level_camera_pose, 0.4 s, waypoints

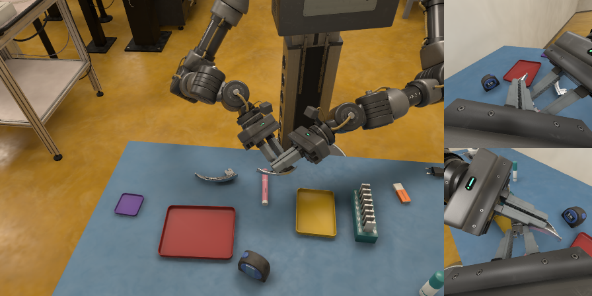R 100 678 584, 53 59 -62, -63 -22 -74, 22. L 86 653 548, -84 31 -44, -32 37 87, 4. Camera 802, -6 72 69, 100 8 0
R525669396553559438437478426022 L522663387416531456468537587004

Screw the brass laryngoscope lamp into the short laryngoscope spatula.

R525669396552558438437478426000 L522662388416532456468536587019
